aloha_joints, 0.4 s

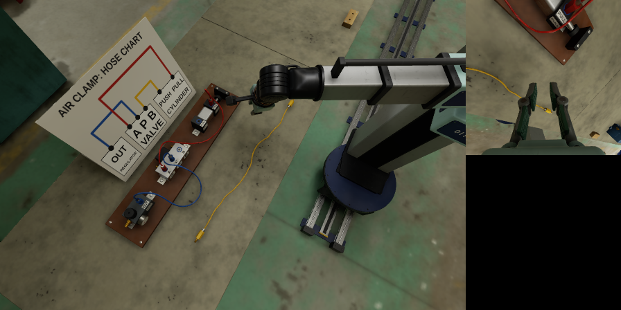R joints 60 87 119 113 -19 -83 -11, 343 -650 112, -24 -23 -94, -69 -64 33, 24. Torso joints 689. Base. Camera 773 -520 793, -34 -14 -93, -49 87 4
[1.044, 1.525, 0.119, 0.113, -0.332, -1.450, -0.190, 0.25, 0.689, 0.000, 0.000, 0.000]

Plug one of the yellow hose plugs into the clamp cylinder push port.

[1.046, 1.497, 0.122, 0.116, -0.395, -1.628, -0.468, 0.25, 0.689, 0.000, 0.000, 0.000]
